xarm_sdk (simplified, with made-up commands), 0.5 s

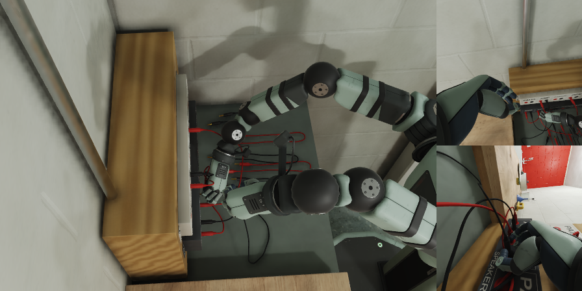R 650 -158 146, 56 16 -81, -3 98 18, 11, tips 15 23 91, 14 56 92, 5 37 62, -8 33 56. L 585 25 587, 4 -61 -79, -92 -33 20, 9, tips 13 -29 105, 18 -50 105, 3 -50 105, -10 -51 102. Base. Camera 639 380 1363, -2 -50 -87, -100 6 -1
right.set_servo_cartesian([650.1, -158.2, 145.8, 167.6, 33.6, 174.6])
right.set_gripper_position(120)
right.move_thumb(14.6, 22.6, 90.6)
right.move_index(14.3, 56.4, 91.8)
right.move_middle(5.4, 36.7, 62.2)
right.move_ring(-8.2, 33.5, 55.5)
left.set_servo_cartesian([585.0, 25.4, 587.4, 165.6, -35.1, -61.7])
left.set_gripper_position(90)
left.move_thumb(12.8, -28.8, 104.5)
left.move_index(17.7, -50.0, 105.1)
left.move_middle(3.5, -49.8, 105.2)
left.move_ring(-10.5, -50.6, 102.3)
base.move(0.0, 0.0, 0.0)

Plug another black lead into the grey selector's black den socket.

right.set_servo_cartesian([638.2, -159.1, 145.5, 167.8, 33.5, 174.7])
right.set_gripper_position(95)
right.move_thumb(14.6, 24.0, 90.7)
right.move_index(14.3, 55.1, 91.1)
right.move_middle(5.4, 37.0, 62.5)
right.move_ring(-8.2, 33.3, 55.6)
left.set_servo_cartesian([585.5, 25.6, 587.2, 165.5, -35.1, -61.6])
left.set_gripper_position(94)
left.move_thumb(12.8, -28.4, 104.6)
left.move_index(17.6, -50.6, 105.5)
left.move_middle(3.5, -50.0, 105.3)
left.move_ring(-10.5, -51.2, 102.3)
base.move(-0.1, 0.1, 0.0)
